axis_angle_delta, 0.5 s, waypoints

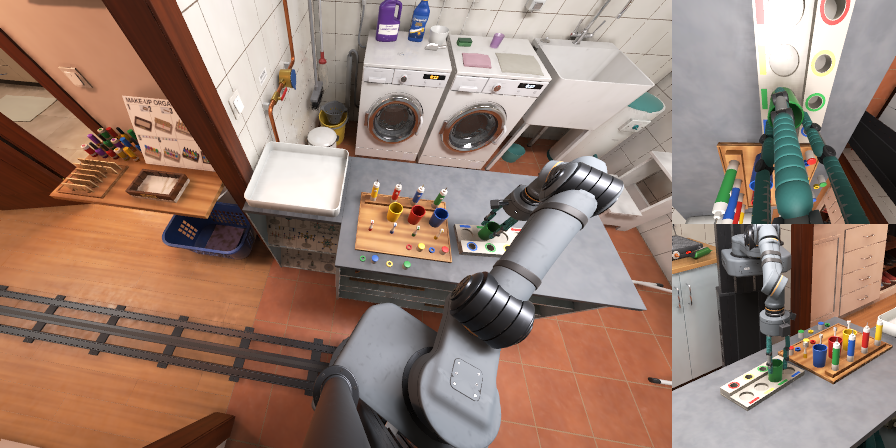R 688 -52 75, 0 0 -100, -26 -97 0, 52. Base. Camera -6 207 839, 41 29 -87, 57 -82 0

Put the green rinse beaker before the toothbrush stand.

position: 0.0 0.0 -0.1; rotation: 0.85 0.49 0.19 0.4; gripper: 6.7
base: 0.0 0.0 0.0
